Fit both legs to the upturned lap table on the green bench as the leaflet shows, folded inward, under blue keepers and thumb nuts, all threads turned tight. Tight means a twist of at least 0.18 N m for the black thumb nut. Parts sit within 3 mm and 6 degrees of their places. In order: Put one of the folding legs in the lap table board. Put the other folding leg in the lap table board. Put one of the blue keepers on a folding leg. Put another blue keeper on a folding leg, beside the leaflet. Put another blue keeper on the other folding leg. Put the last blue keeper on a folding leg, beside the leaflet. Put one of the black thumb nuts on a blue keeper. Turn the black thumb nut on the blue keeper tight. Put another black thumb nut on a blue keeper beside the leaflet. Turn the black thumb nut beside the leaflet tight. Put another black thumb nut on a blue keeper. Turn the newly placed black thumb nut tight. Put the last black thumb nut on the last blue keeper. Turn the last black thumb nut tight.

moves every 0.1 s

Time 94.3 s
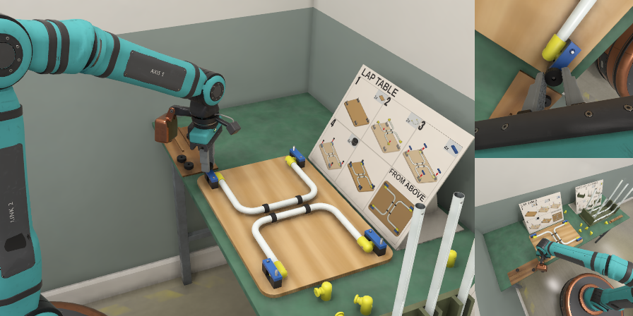C532 R478697553500600500459500409025

R500499499501581500500
R500499499501581500500
R500499499501581500500
R500499499501581499500
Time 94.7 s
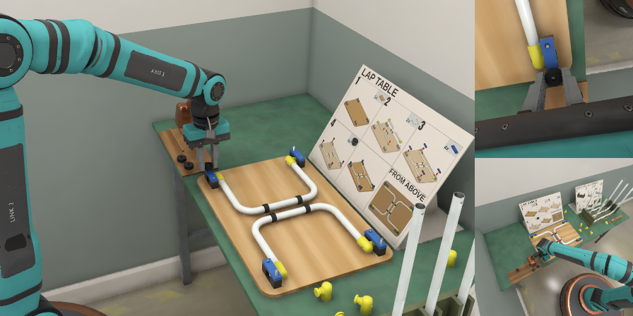C532 R478697553500600500405499469025

R499499499501581499500
R499499499500581499500
R499499499500581499500
R499499499500581500500
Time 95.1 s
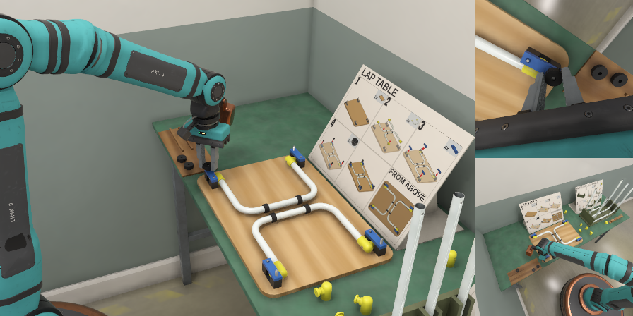C532 R478697553500600500413500550025

R499499499500581500500
R499499499500581500500
R499499499500581500500
R499499499500581500500
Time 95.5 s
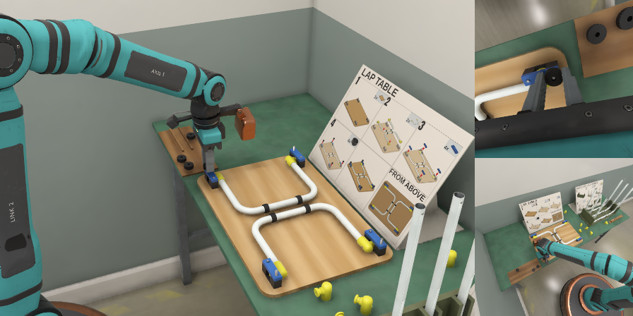C532 R478697553500600500478500598025

R499499499500581500500
R499499499500581500500
R499499499500581500500
R499499499500581500500
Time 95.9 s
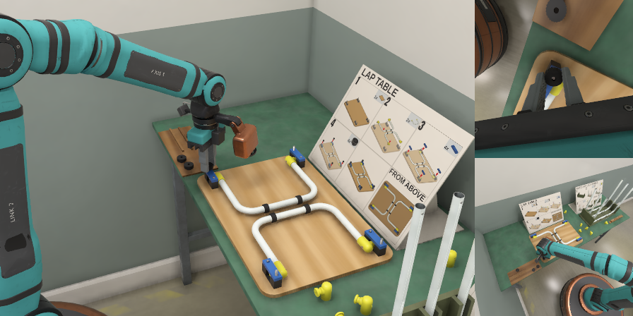C532 R478697553500600500558500582025

R499499499500581500500
R499499499500577500500
R500499499500491500500
hold
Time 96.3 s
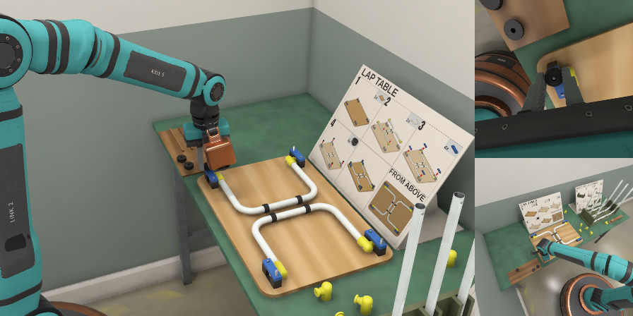C532 R478697553500600500598500521025

hold
hold
hold
R500499499500498500500
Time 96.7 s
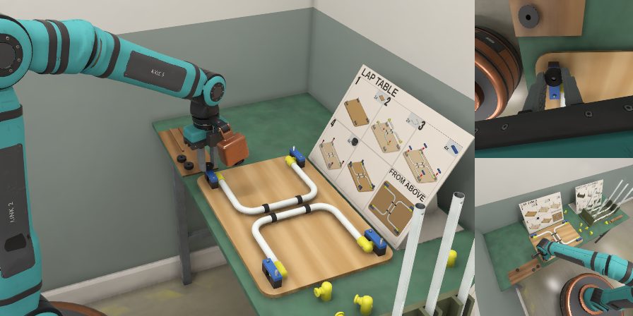C532 R478697553500600500582500557024

R500499499500507500500
hold
R500499499500506500500
hold
